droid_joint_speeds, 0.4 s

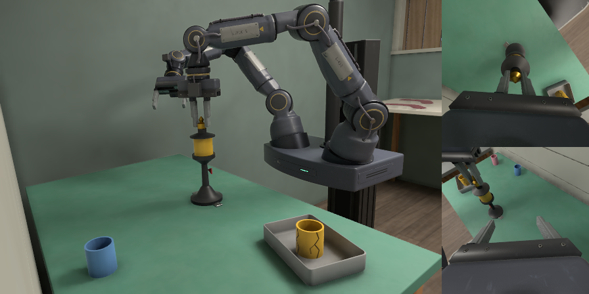R joints 44 23 46 89 9 49 111, 555 -206 272, 43 63 -65, 82 -57 0, 92. L joints -33 46 -14 58 -8 84 67, 552 30 235, 0 0 -100, -69 73 0, 23. Torso joints 436. Base. Camera 940 815 375, -48 -84 -24, -86 51 -5

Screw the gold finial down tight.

[0.00, 0.00, 0.00, 0.00, 0.00, 0.00, 0.00, 0.17, 0.20, -0.02, 0.42, 0.00, -0.29, 0.03, -1.92, 0.83, 0.000, 0.000, 0.000, 0.000]
